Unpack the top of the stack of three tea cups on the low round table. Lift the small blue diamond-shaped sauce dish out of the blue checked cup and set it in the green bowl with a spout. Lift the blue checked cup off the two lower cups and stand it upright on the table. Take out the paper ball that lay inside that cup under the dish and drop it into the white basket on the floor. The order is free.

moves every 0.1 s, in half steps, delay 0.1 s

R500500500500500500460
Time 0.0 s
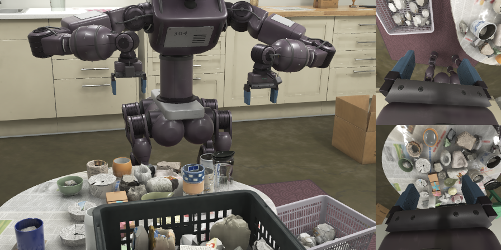C517 R452602664500600501597500524094e370561692 L574614679500600501403500477094e642576730

R510506492502506499460
R523516481507518497460
R543528465512532494500
R560538452516546491460
R573544443519554490471
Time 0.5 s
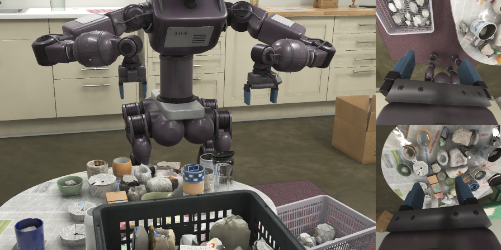C517 R458606660503600506600496509062e375568689 L574614679500600501403500477094e642576730

R578546438519560490500
R580548436521562490500
R580548436521562488500
R578548436521562488500
R577546434519564488500
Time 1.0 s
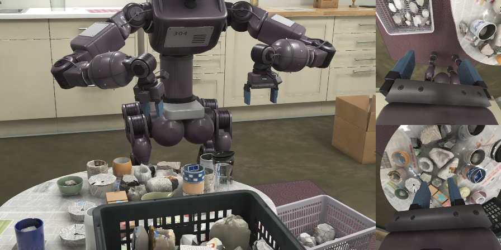C517 R478617644518596519590492457040e394587679 L574614679500600501403500477094e642576730

R579548432519564488500e581554486
R582550431519564488500
R582554431519558490500
R580556430516550491500
R573560435512538494500
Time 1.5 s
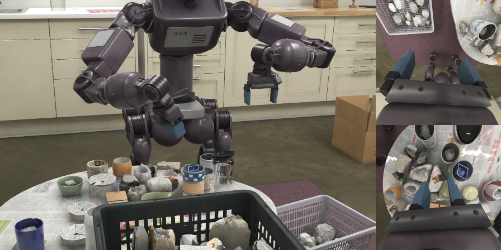C517 R498630627537590522555497417040e415599675 L574614679500600501403500477094e642576730

R565562441505526495500
R550554452501514496500
R537544463500506498500
R520528476
R509514488
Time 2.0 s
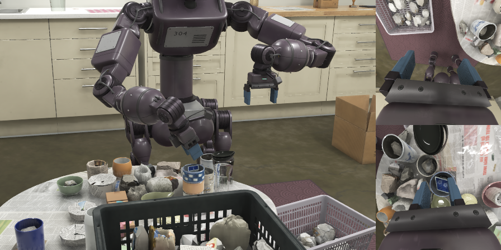C517 R512643615543588520541501409040e433602671 L574614679500600501403500477094e642576730

hold
hold
hold
R498516501
R500532502498500501500
R500538502
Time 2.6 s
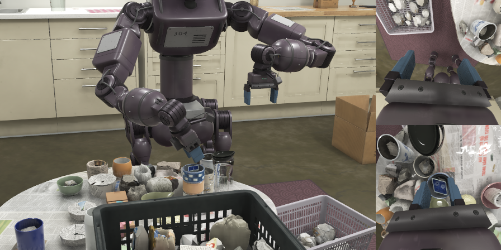C517 R513644614543588519541500409040e435602670 L574614679500600501403500477094e642576730

R500530500
R498524500
R500524500
R500516498
Re507508506
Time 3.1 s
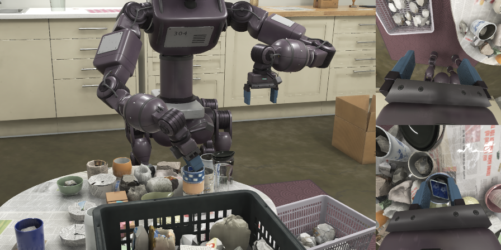C517 R513652615542589519541500409040e437603671 L574614679500600501403500477094e642576730

hold
hold
hold
R500500500500500500494
hold
hold
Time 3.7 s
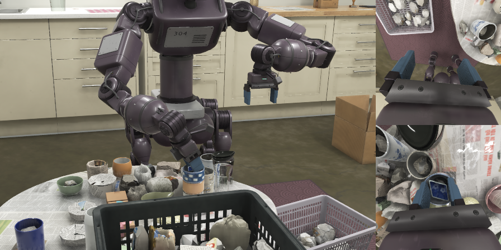C517 R513653614542589519541500409040e438604672 L574614679500600501403500477094e642576730

hold
R500500500500500500494
hold
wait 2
R500478500
R498456500
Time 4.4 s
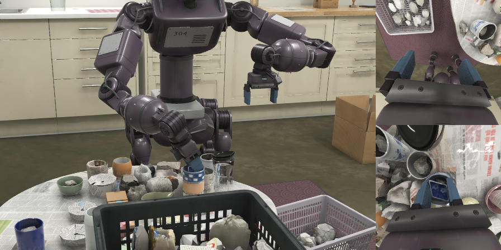C517 R513653615542589519541500409036e438604672 L574614679500600501403500477094e642576730

R496430499
R488424499
R457442492
R423474488
R401502485502500499500
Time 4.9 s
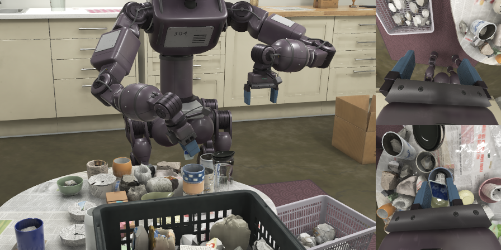C517 R507638614542589519541500409035e432600670 L574614679500600501403500477094e642576730

R397514484e440498519
R401534485
R412556488
R441580490
R464594494
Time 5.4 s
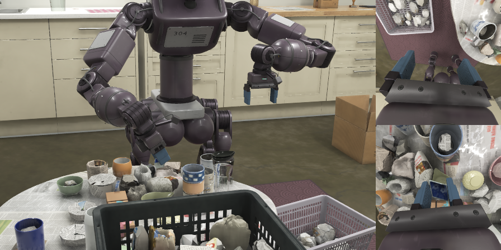C517 R484646610543588520541500409036e418600674 L574614679500600501403500477094e642576730

R486602499
R494598501 L500500500
R502578500
R500556500
R500528500
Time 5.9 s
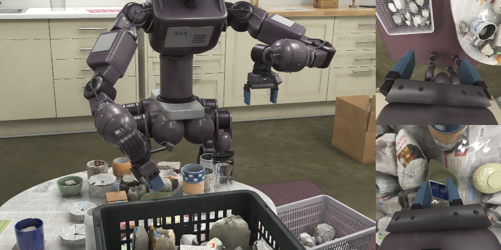C517 R481669610543588520541500409035e424604676 L574614679500600501403500477094e642576730

hold
R500500500
hold
hold
R500516498
R500534498
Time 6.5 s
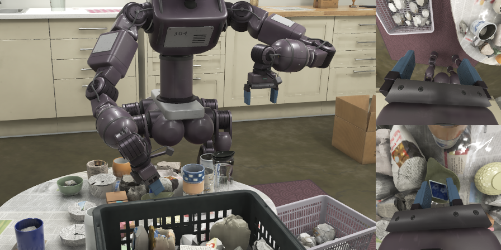C517 R480671610543588519541500409035e425605676 L574614679500600501403500477094e642576730

R502544499
R501540496
R500528498
R498520500
R500516500
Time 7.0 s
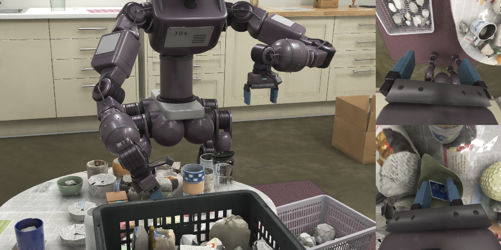C517 R481680609543588519541500409035e432606675 L574614679500600501403500477094e642576730

R500514500
R500510500
hold
hold
hold
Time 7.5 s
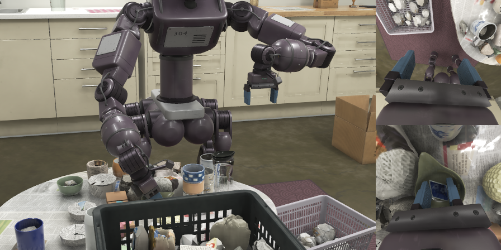C517 R481683609543588519541500409036e434606674 L574614679500600501403500477094e642576730

R500500500502500500510
R500500500502500500506
hold
hold
hold
hold
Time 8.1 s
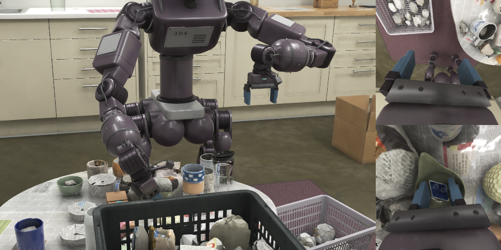C517 R481683609543588520541501409042e435605674 L574614679500600501403500477094e642576730

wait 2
R500480500498500500500 L486504482496498499496
R500456500e464504512 L465508463492498498500
R498432500e452500512 L443514437487496495500
R498422500e453492508 L428518422483494494500
R486416499e448484504 L414522408479492493500
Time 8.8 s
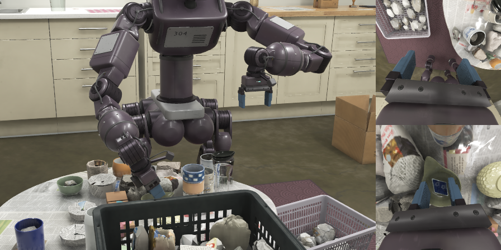C517 R481673609543588519541500409042e429606676 L566616670502600494403500475090e637580724

R475416500500500500500e445482506 L410522403477492493500
R452416503 L408522399477492493500
R434416503 L407522398477492493500
R413418504 L406522398477492493500
R406422505 L406522400477492493500e396504437
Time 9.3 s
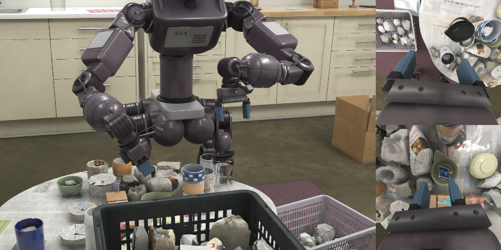C517 R470652609543589519541500409042e413601677 L543622645509597477405501468090e614588704

R408430506 L408526399477492495500e394498443
R421438504 L411530404479494495500
R439452504 L423538416482496496500
R456468502 L434546429487496495500
R477484501 L444554440
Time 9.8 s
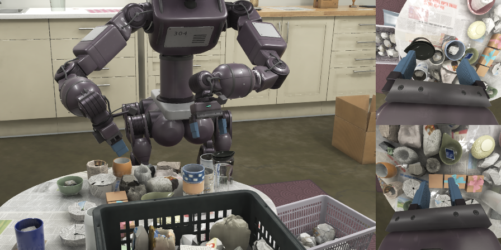C517 R450637611543588519541500409042e397592681 L522630622516591462407500463090e587588691

L451558448496500499500
L462552458
L474542471
L487522485
hold
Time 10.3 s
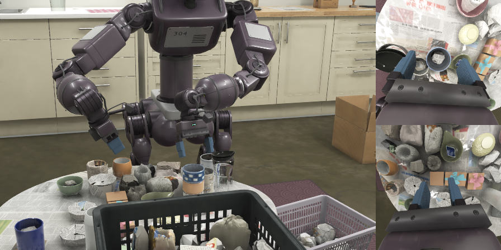C517 R448635611543588519541500409042e395591682 L512642611517590460407501462090e568589688

R500500500 L500502498
hold
hold
L498524500498500500497e494502501
L497546497498500500497
L496560499
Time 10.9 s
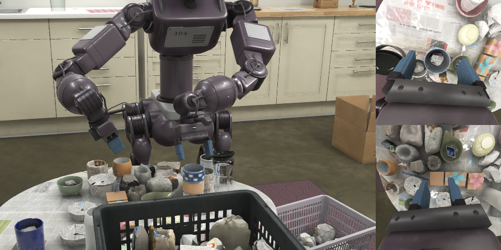C517 R448635611543588519541500409042e395591682 L511646611517590459407500462090e566589688

L498554500
L498548500500500502500
L500542498
L500528500
hold
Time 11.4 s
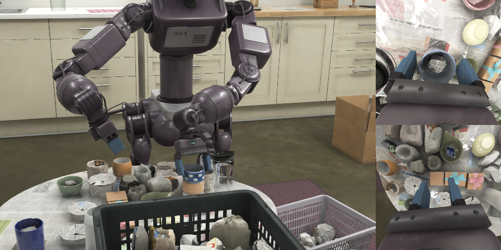C517 R448635611543588519541500409042e395591682 L511658611516590459408499462087e560593691

hold
L500498500500500500460
L500500500500500500460
L500500500500500500460
hold
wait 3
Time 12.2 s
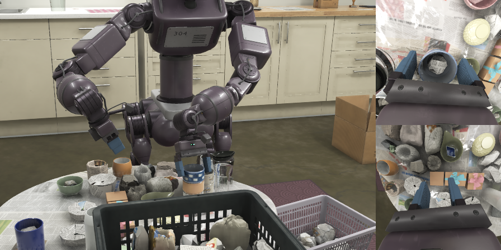C517 R448635611543588519541500409042e395591682 L511659611516590459407499462087e560593691

L500500500500500500460
L500500500500500500460
L500500500500500500490
L500500500500500500490
L500500500500500500490
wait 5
L500476500
L500448500
L500418500e531472482
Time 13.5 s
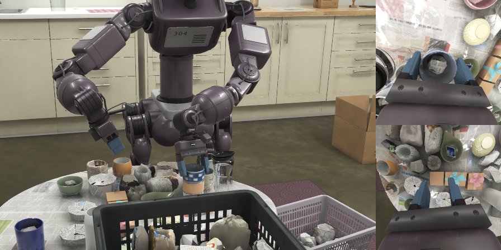C517 R448635611543588519541500409042e395591682 L511658611516590459408499462071e561593691

L500406502500498500500e531466481
L504400501e531466481
L511406507502494500500e535472483
L542424524501480502500e553486494
L572444543503462505500e572502508
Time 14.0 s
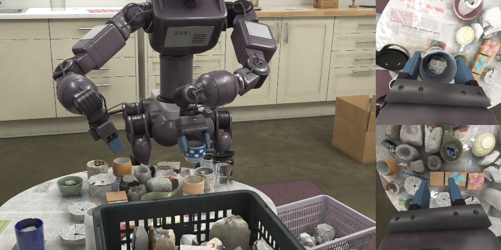C517 R448635611543588519541500409042e395591682 L512635611517590459408499461071e569586687

L605472561505446505500e586522526
L621492571507436506500e591532540
L628504577506432508500e591538550
L630504577506432508500e589536558
L628510579506432512500e587538567
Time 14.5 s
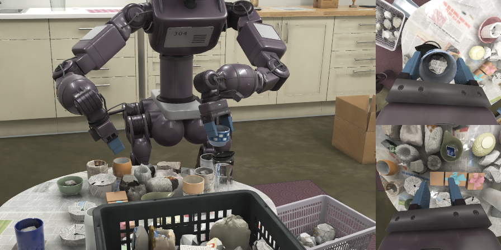C517 R448635611543588519541500409042e395591682 L536628626527592473434497425071e590591693

L626520578505432513500e586540579
L624530576500434518500e586544592
L619540573497436524500e582544605
L613554569493440529500e577546620
L606562566488444534500e569542629
